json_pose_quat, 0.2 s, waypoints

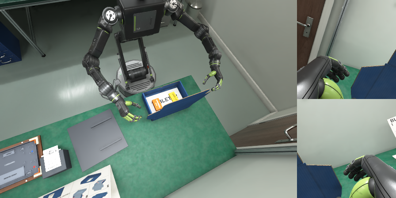R 674 -253 1007, 40 80 -44, 92 -34 21, 50, tips 15 15 124, 21 79 125, 4 79 125, -12 80 122, -27 82 109. L 666 234 1009, 39 -81 -43, -92 -33 -21, 50, tips 15 -14 125, 21 -79 126, 4 -79 125, -12 -80 122, -28 -81 109. Base. Camera 874 -361 1740, -32 24 -92, 38 92 10
{"right": {"position": [0.674, -0.253, 1.007], "rotation": [0.222, -0.663, -0.530, -0.479], "gripper": 0.050, "thumb": [0.015, 0.015, 0.124], "index": [0.021, 0.079, 0.125], "middle": [0.004, 0.079, 0.125], "ring": [-0.012, 0.080, 0.122], "little": [-0.027, 0.082, 0.109]}, "left": {"position": [0.666, 0.234, 1.009], "rotation": [0.229, 0.659, -0.530, 0.482], "gripper": 0.050, "thumb": [0.015, -0.014, 0.125], "index": [0.021, -0.079, 0.126], "middle": [0.004, -0.079, 0.125], "ring": [-0.012, -0.080, 0.122], "little": [-0.028, -0.081, 0.109]}, "base": [0.000, 0.000, 0.000]}

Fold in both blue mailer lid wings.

{"right": {"position": [0.691, -0.257, 1.013], "rotation": [0.251, -0.687, -0.468, -0.497], "thumb": [0.015, 0.014, 0.124], "index": [0.021, 0.080, 0.125]}, "left": {"position": [0.679, 0.237, 1.016], "rotation": [0.258, 0.682, -0.468, 0.499], "gripper": 0.049, "middle": [0.004, -0.078, 0.125], "little": [-0.028, -0.082, 0.109]}}
